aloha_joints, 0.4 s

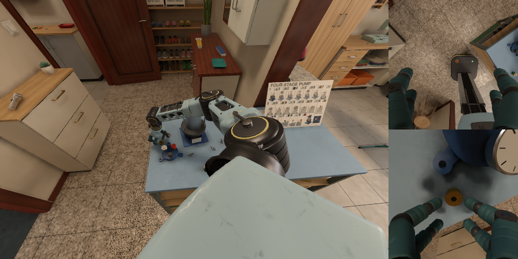R joints 57 48 -83 68 73 -56 -72, 546 -344 31, 17 2 -99, -9 100 0, 30, tips 18 -23 131, 19 24 131, -19 23 131, -19 -24 131. L joints 154 30 -127 82 -40 101 -51, 441 182 560, 0 0 -100, 0 -100 0, 112, tips 19 66 131, 19 -66 131, -19 -66 131, -19 66 131. Torso joints 800. Base. Head -57 50. Camera 96 -65 696, 35 -54 -77, -83 -55 0
[2.680, 0.523, -2.223, 1.438, -0.691, 1.758, -0.893, 1.00, 0.019, 0.066, 0.131, 0.019, -0.066, 0.131, -0.019, -0.066, 0.131, -0.019, 0.066, 0.131, 0.999, 0.846, -1.454, 1.194, 1.269, -0.977, -1.253, 0.27, 0.018, -0.023, 0.131, 0.019, 0.024, 0.131, -0.019, 0.023, 0.131, -0.019, -0.024, 0.131, 0.800, 0.000, 0.000, 0.000, -0.988, 0.870]

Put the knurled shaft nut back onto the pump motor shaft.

[2.680, 0.523, -2.224, 1.438, -0.691, 1.758, -0.893, 1.00, 0.019, 0.066, 0.131, 0.019, -0.066, 0.131, -0.019, -0.066, 0.131, -0.019, 0.066, 0.131, 0.982, 0.825, -1.455, 1.160, 1.264, -0.953, -1.262, 0.25, 0.018, -0.021, 0.131, 0.019, 0.021, 0.131, -0.019, 0.021, 0.131, -0.019, -0.021, 0.131, 0.800, 0.000, 0.000, 0.000, -0.988, 0.870]
